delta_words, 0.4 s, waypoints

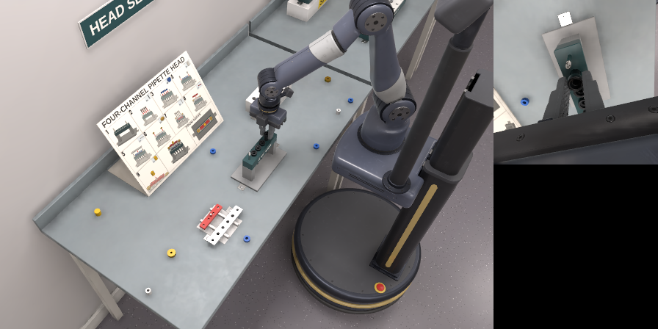R 73 1125 992, 0 100 1, 84 1 -55, 20. Base. Camera 1262, 0 79 61, 100 -1 0

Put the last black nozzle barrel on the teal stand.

R down 22 tipaway 0 close 5
